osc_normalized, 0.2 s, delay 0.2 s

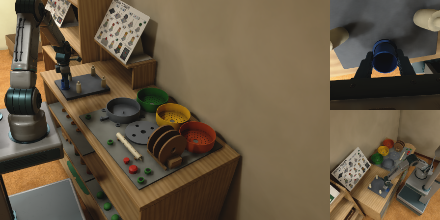R 307 420 54, 0 1 -100, -1 -100 -1, 43. Camera 21 -1099 942, 45 69 -57, 87 -48 11

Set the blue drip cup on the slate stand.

[0.002, 0.001, -0.003, 0.000, 0.000, 0.000, 0.44]
